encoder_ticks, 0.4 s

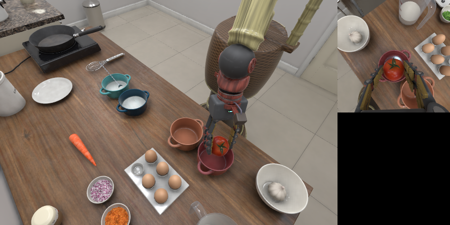R joints -22 38 0 109 23 21 127, 607 276 116, 16 21 -96, 81 -58 1, 63. Torso joints 251. Camera 938 373 643, -44 -45 -78, -73 68 2
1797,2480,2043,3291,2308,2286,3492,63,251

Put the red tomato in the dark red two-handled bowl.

1792,2517,2057,3268,2323,2265,3479,62,251
